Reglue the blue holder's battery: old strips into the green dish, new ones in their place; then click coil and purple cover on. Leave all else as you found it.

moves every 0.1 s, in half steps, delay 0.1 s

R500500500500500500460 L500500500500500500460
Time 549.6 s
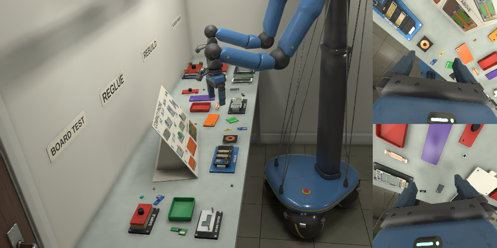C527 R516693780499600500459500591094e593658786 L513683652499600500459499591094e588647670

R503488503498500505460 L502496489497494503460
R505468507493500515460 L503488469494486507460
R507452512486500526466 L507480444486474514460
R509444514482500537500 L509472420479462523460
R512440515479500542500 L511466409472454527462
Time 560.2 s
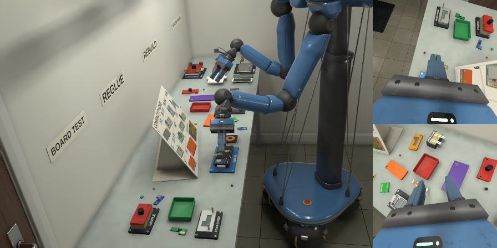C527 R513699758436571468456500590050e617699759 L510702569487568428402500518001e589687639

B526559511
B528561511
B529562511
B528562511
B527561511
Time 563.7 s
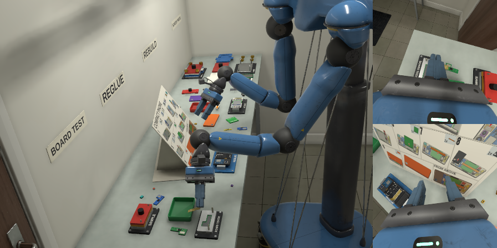C527 R491699650440571462446500584050e594699663 L485707501490567426401500513001e569683554

L447522581500504500500
L461530557
L475534531
L487522511
hold
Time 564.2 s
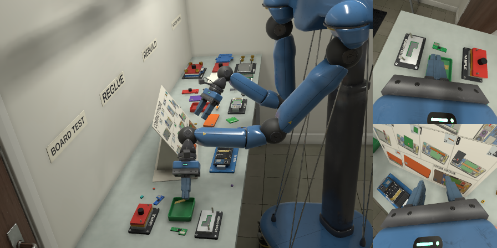C527 R491700650440571462446500584050e594699663 L473714519489566426401500515001e560677562

L500500500
hold
hold
hold
hold
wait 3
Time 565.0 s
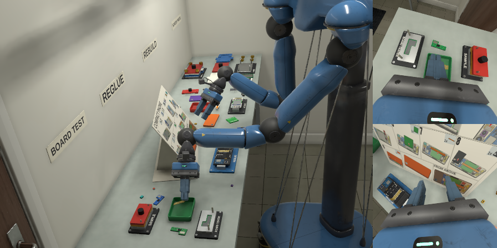C527 R491699650440571462446500584050e594699663 L472715519488566426401500516001e559676562

L500526500
L498550501
L498548501
L499532503501500502517
L501516502
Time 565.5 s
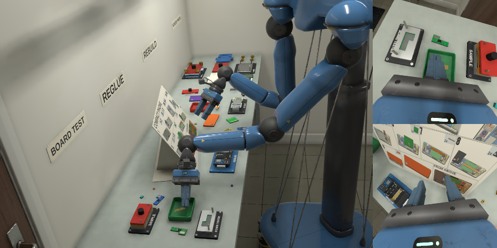C527 R491699650440571462446500584050e594699663 L472724519488566426401500516001e558676562

hold
hold
hold
hold
hold
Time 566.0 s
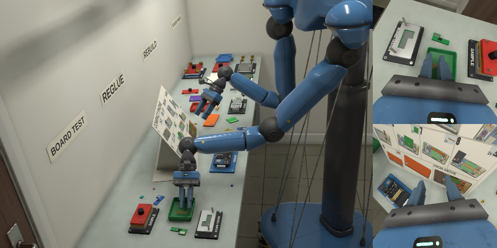C527 R491699650440571462446500584050e594699663 L472725519488566426401499516018e558676562

hold
R511504483500492500473 L500480500
R525508463502484499500 L502460499500502500500
R539512443503472497500 L508448497502508499500
R550516428503464497500 L515446494502512499540
R556520420503458497500 L524452491500514500540
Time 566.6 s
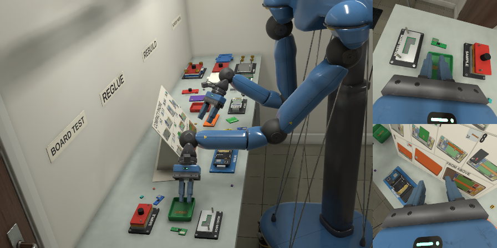C527 R497702641448572454433499575048e597699663 L473716519485567427402500520018e561678561

R557520417503454497500 L536462489499516498540
R555520418503452497500 L546472487501518497540
R556520420503452497500 L554478484502518499540
R552524421503454497500 L559482480502520499540
R548530427503458497500 L563482479502522499537
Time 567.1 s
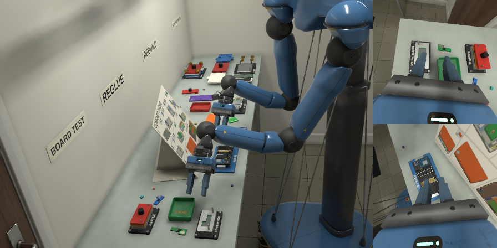C527 R511707620471575441410499544023e599698666 L483708516475568431406500534043e575688559

R534532447502470499500 L571482478502522499500
R518530468502482499500 L577482478502524499500
R508520486 L583480476502524499500
L585478475501520497500
R500500500 L573480477501514497500
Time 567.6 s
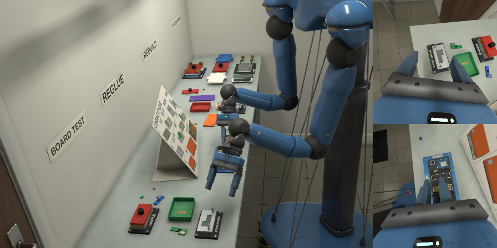C527 R518715607487577437402500520023e597698667 L506702509460570441417500556080e598696557

L553486482502508499500
L527494492
L508498497
hold
hold
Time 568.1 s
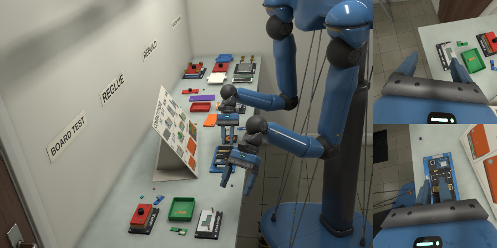C527 R518715607487577437402500521023e597698667 L516699506457571444421500561080e608698558

hold
hold
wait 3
R504518500
R508534499
R506530500
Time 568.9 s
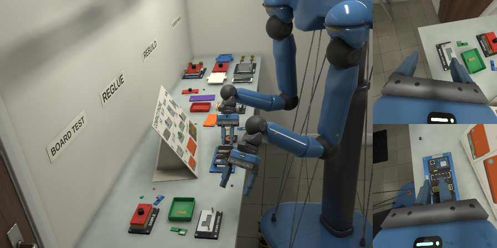C527 R519717607487577437402500521023e598698667 L516699506457571444420500560080e608698558

R502520499
R500510500
hold
hold
R500500500500500500477
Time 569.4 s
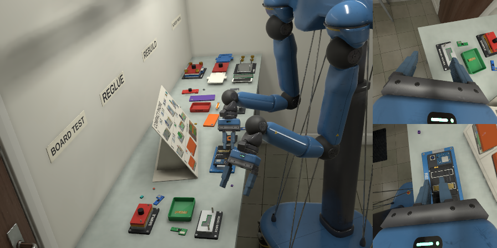C527 R519721607487577437402500521023e600698668 L516699506457571444420500560080e608698558

hold
hold
hold
hold
hold
hold
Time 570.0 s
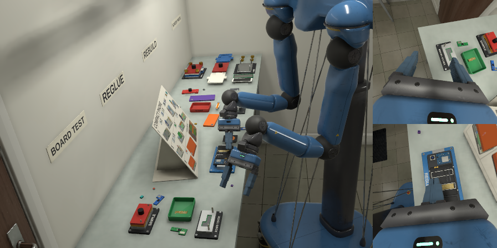C527 R519722607487577437402500521001e600698668 L516699506457571444420500560080e608698558

R498492501
R496486501
R491478503
R486472503
R482466504
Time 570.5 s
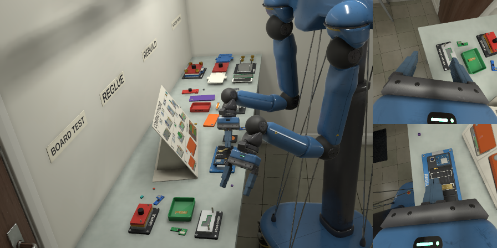C527 R518719607487577437402500521001e599698667 L516699506457571444420500560080e608698558

R482464504
R488476502
hold
hold
hold
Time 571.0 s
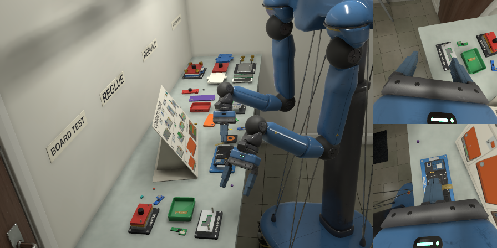C527 R515712608487577437402500521001e593699666 L516700506457571444420500560080e608698558

R491486482498500501500
R481474460
R468476435496502501500
R458480415
R453484407494504502500
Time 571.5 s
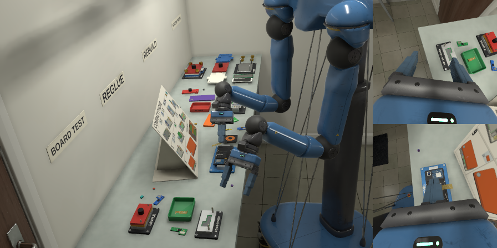C527 R511708600486575436402500521001e586699663 L516699506457571444420500560080e608698558

R451488403492508503500
R451492403492510503500
R451494403494512502500
R451498403494514502500
R451500403492514503500
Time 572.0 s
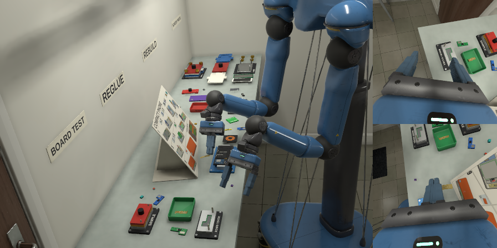C527 R497705573480572434404499528001e570697652 L516699506457571444420500560080e608698558

R450502405492514503500
R450504405492514503500
R452508405492514503500
R453512407494514502500
R456516414494514502500
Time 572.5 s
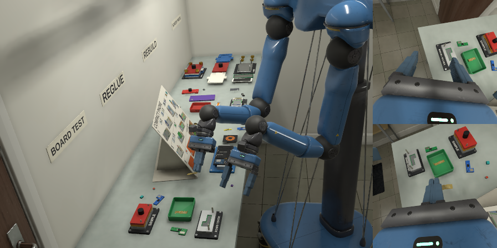C527 R483706546470567432409500540001e558690637 L516699506457571444420500560080e608698558

R459522423494512502500
R470530441496508501500
R479532461499506503500
R489520483
R495506498498502501500
